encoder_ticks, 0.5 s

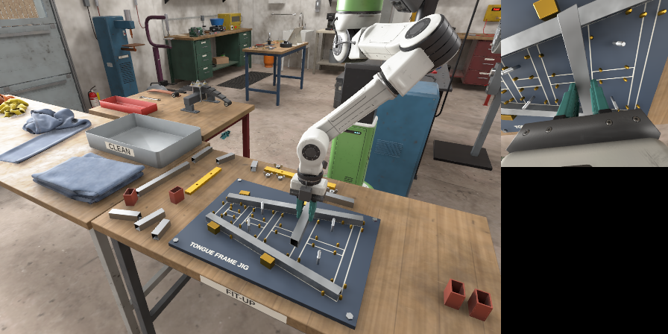R joints -40 102 137 119 105 44 95, 767 17 101, 1 0 -100, -7 100 0, 25. Torso joints 540. Base. Camera 1439 200 658, -76 -42 -50, -48 88 -1
1591,3204,3606,3406,3247,2545,3128,25,540,0,0,2048

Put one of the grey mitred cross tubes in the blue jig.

1585,3167,3612,3356,3246,2544,3217,0,540,0,0,2048
